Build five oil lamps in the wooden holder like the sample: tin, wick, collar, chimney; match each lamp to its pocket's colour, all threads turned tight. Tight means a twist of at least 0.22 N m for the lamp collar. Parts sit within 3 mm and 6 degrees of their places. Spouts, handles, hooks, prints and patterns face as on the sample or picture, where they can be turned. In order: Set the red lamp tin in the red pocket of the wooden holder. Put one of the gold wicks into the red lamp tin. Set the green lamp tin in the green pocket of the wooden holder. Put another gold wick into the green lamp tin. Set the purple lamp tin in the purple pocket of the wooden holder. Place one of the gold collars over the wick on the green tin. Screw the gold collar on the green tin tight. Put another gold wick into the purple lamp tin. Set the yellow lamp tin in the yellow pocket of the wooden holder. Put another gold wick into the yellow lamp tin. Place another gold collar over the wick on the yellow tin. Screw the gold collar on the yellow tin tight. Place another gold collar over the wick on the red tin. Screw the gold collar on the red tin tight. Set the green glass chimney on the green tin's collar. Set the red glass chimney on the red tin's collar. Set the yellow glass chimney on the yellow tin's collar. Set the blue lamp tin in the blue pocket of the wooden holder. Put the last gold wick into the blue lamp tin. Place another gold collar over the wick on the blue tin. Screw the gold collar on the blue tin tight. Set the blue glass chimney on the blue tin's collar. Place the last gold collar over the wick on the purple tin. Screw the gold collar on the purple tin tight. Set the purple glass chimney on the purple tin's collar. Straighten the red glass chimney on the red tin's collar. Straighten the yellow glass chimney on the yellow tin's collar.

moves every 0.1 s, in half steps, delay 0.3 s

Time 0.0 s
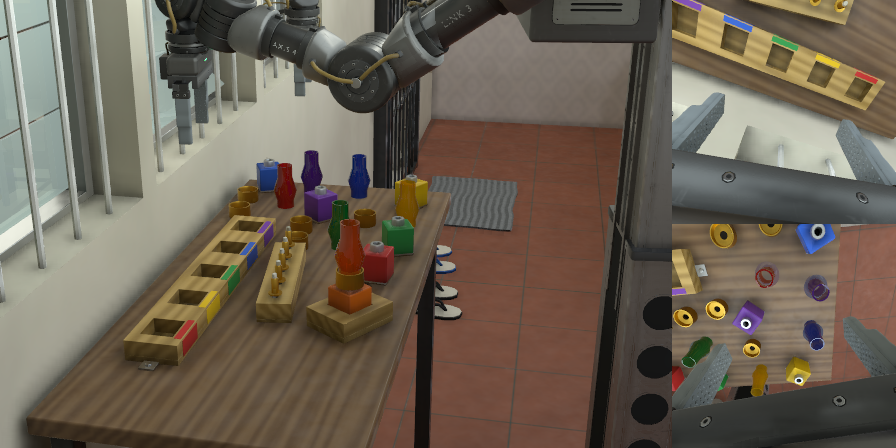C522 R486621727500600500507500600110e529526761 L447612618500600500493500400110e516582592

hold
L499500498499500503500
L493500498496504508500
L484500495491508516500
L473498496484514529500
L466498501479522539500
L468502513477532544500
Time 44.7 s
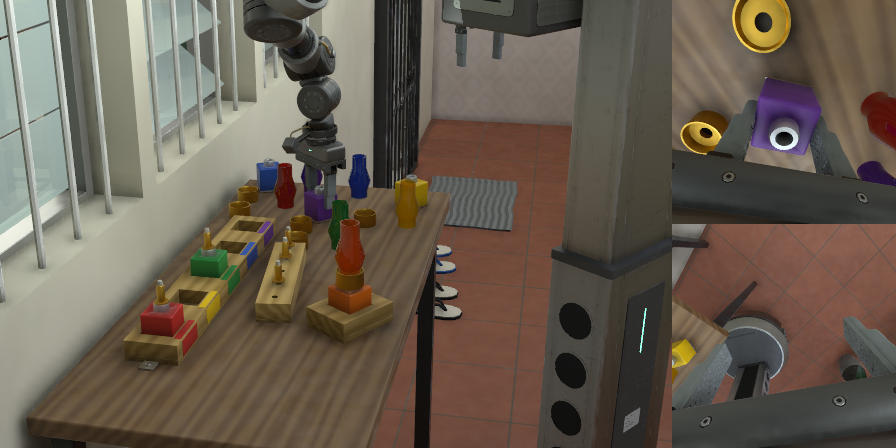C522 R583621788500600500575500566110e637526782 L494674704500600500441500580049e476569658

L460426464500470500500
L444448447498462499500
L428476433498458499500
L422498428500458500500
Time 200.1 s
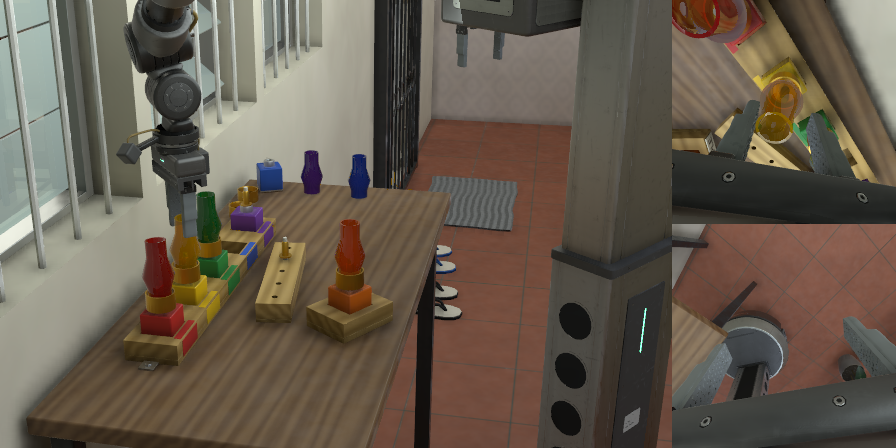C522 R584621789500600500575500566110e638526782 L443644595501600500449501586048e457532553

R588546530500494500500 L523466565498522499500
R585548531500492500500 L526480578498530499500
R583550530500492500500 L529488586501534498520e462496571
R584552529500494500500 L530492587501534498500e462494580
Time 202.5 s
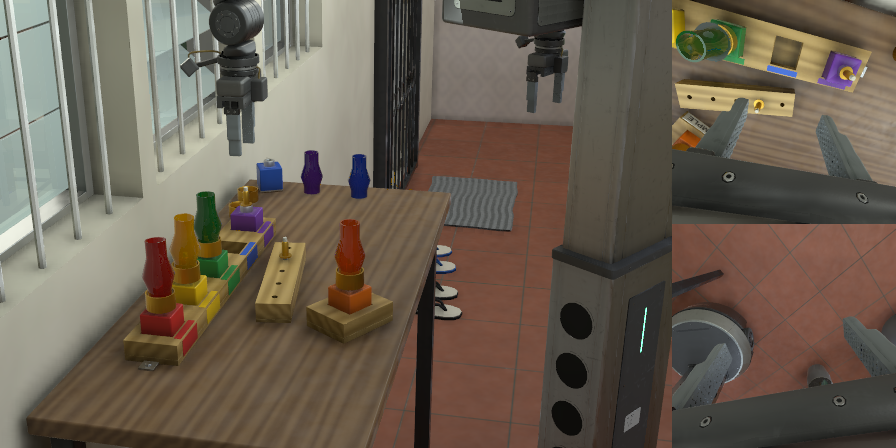C522 R624651803500600500564500577110e661539778 L462627645500600500519500598068e444530595

B500500558
R498500499 L501500498 B500500566
B500500572
B500500575
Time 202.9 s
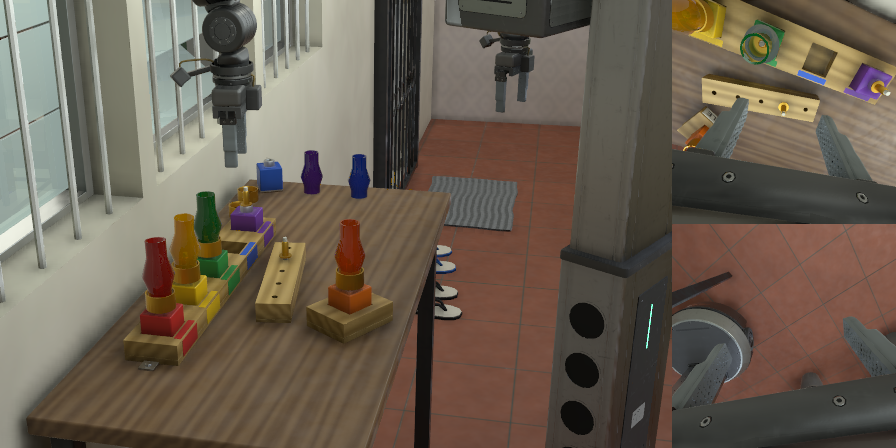C522 R602651805500600500554500584110e642539784 L461627628500600500507500600068e450530576

R499498499 B500500578
L500500497 B500500581
B500500583
L502500499 B500500581
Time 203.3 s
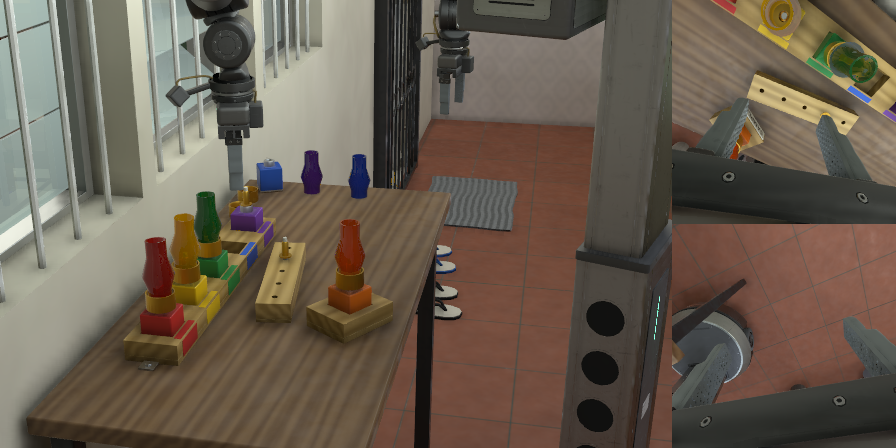C522 R565651802500600500535500594110e609539790 L465627599500600500486500599068e465530546

B500500579
B500500576
B500500573
B500500568
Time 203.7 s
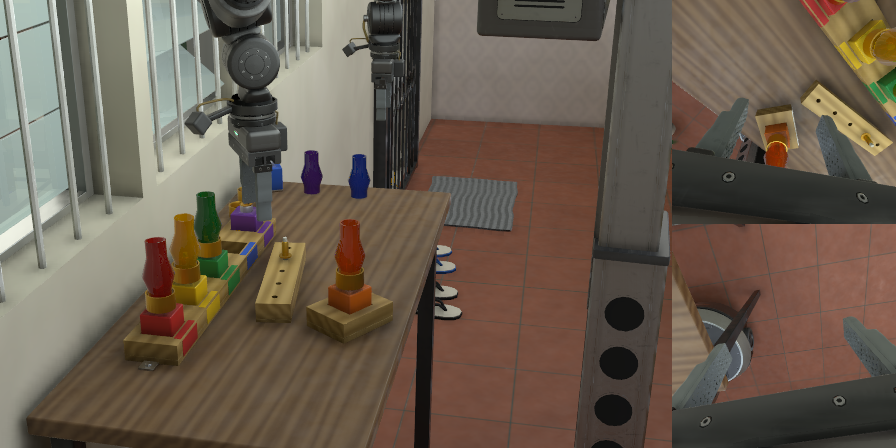C522 R524651788500600500511500599110e570539788 L477627567500600500462500592068e490530516

B500500561
B500500554
R502500501 B500500545
L498498502 B500500537
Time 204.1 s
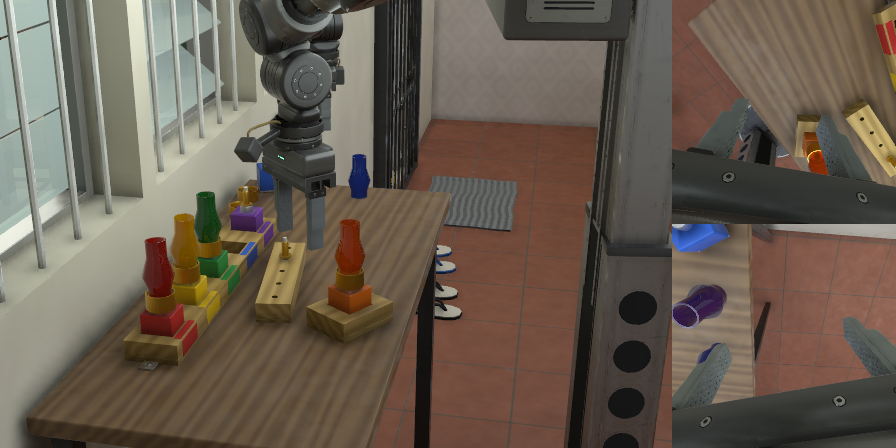C522 R492651768500600500489500599110e536539777 L494628542500600500443500582068e517530495

B500500529
B500500518
R503500504 L498500502 B500500508
hold
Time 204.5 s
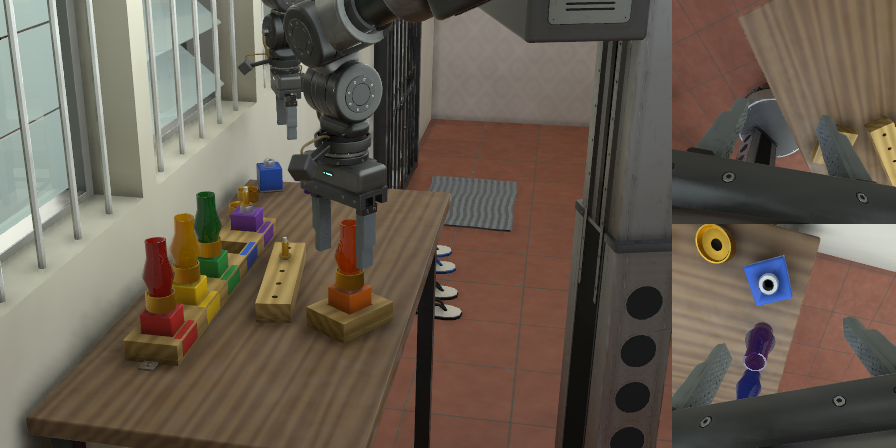C522 R475651753500600500476500597110e516539767 L506628529500600500433500574068e538530484

hold
hold
R500500500
hold
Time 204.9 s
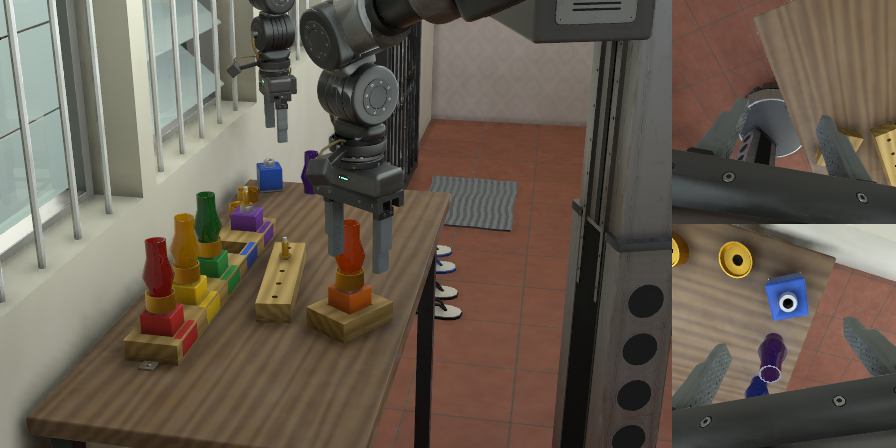C522 R470651748500600500472500596110e512539764 L511627525500600500429500571068e542530483

hold
hold
hold
R494510501500502500460
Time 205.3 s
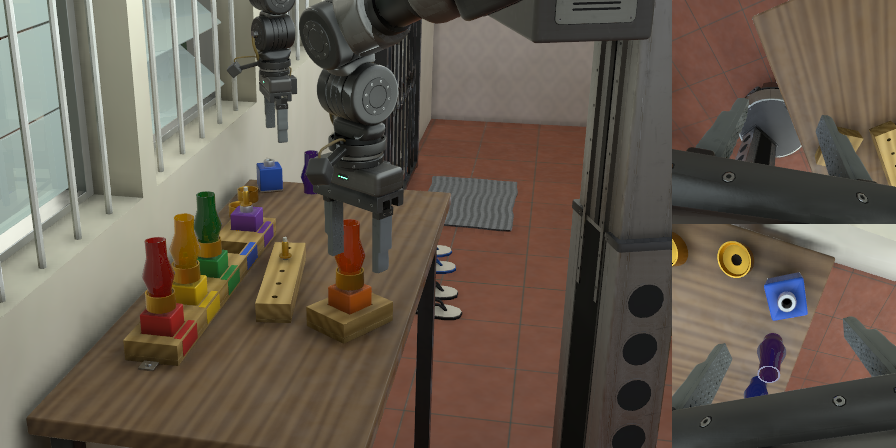C522 R470651748500600500472500596110e512539764 L511627525500600500429500571068e542530483

R488524501500504500460
R480542502500506500460
R476552505500506500463
R482546504500506502500
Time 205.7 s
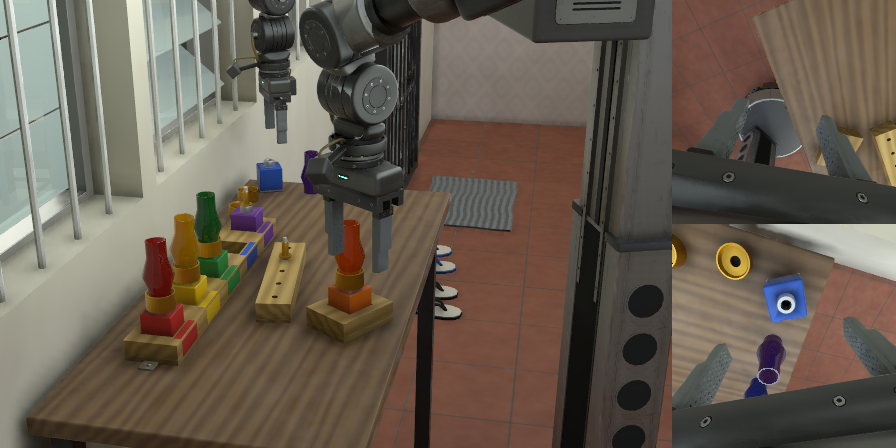C522 R469652748500600500473500596110e511540764 L511627525500600500429500571068e542530483

R490530503
R498514500
R500504500500500500500
hold
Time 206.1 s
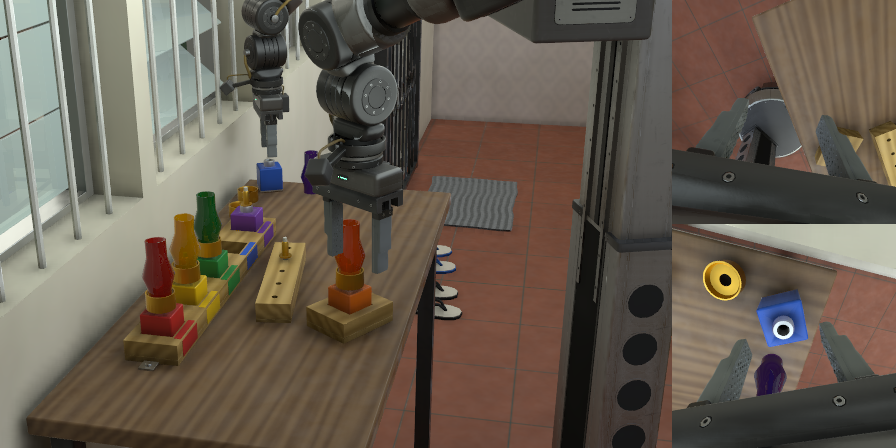C522 R465661749500600500477500597067e508546759 L510627525500600500429500571068e542530483

R500500500
hold
hold
hold
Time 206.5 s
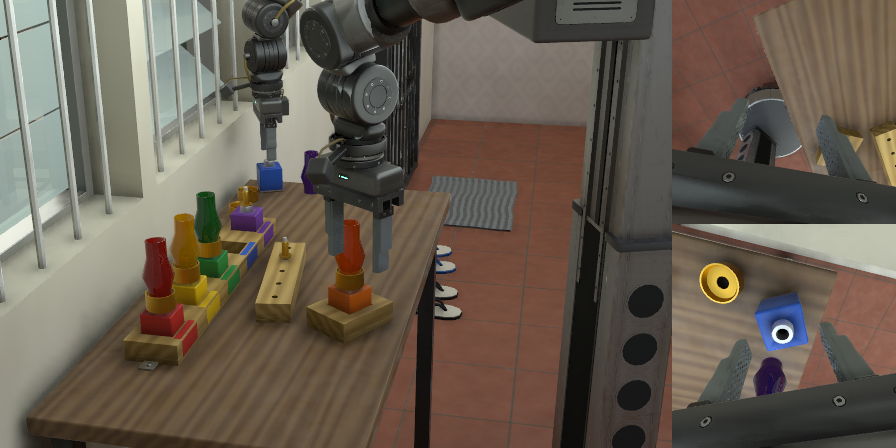C522 R465662749500600500477500597067e507548758 L511627525500600500429500571068e542530483

R502508500
R502518498
R500532498
R500538498
R500540500
